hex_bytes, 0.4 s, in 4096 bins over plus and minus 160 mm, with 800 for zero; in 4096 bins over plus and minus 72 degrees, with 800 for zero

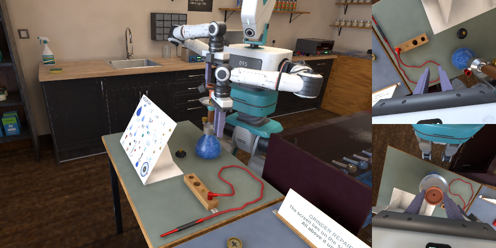R 139 323 1130, 1 100 0, 65 -1 -76, 57. L 156 470 949, 0 100 0, -23 0 97, 28. Base. Camera 687, 1 42 91, 100 -3 0

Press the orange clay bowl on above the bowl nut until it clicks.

7F97EF886800800800A19800800800800800800C85800800800
